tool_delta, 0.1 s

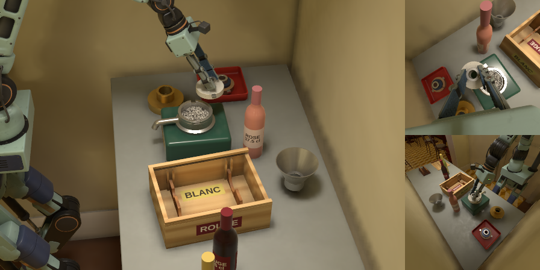R 28 1171 1521, 49 87 -9, -17 -1 -99, 32. Base. Camera 1373, 0 67 74, 100 -1 0

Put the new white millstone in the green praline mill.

R478537487495500510468
